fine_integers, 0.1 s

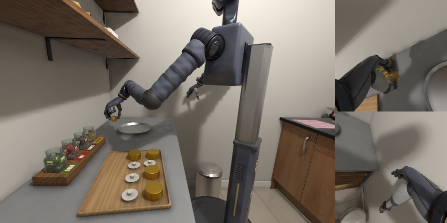R 442 -360 221, 0 0 -100, 100 0 0, 96, tips 15 -12 123, 21 106 124, 4 106 125, -13 107 122, -28 104 102. L 580 369 146, 0 0 -100, -59 -81 0, 32, tips 15 -22 124, 24 -67 125, 6 -70 125, -10 -42 56, -22 -42 51. Base. Camera -249 866 395, 61 -76 -22, -78 -63 2
44152,-35970,22086,-22178,-22210,-45,9600,1496,-1205,12306,2110,10565,12424,395,10633,12532,-1254,10668,12163,-2814,10436,10223,57965,36862,14561,-29866,9740,-4,3154,1504,-2198,12438,2377,-6742,12527,629,-6963,12521,-1032,-4163,5615,-2191,-4185,5108,0,0,0

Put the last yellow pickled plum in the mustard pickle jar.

44166,-35963,22118,-22182,-22214,-46,9600,1492,-1201,12307,2112,10562,12425,393,10631,12533,-1256,10666,12164,-2816,10434,10224,58300,41945,15660,-29853,9729,-15,1694,1510,-3396,12238,2287,-6197,12425,623,-6429,12367,-1035,-4264,5567,-2148,-4175,5122,-1,2,-4
